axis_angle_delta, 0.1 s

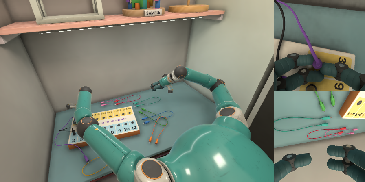R 572 -180 192, 66 20 -72, -1 97 26, 22, tips 0 -20 129, 12 19 131, -12 19 131. L 739 354 56, 16 44 -89, 98 -20 8, 0, tips 0 9 128, 12 -15 131, -12 0 125. Base. Camera -77 373 716, 72 -44 -54, -55 -84 -4

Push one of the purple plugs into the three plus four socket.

right position: 0.1 0.0 0.0; gripper: 2.2; thumb: 0.0 0.1 -0.1; index: 0.0 0.0 0.0; middle: 0.0 0.0 0.0
left position: 0.0 0.0 -1.0; rotation: 0.16 0.87 -0.46 0.2; thumb: 0.0 -1.3 -0.9; index: 0.0 1.8 -1.1; middle: 0.0 0.2 -0.2
base: 0.0 0.0 0.0
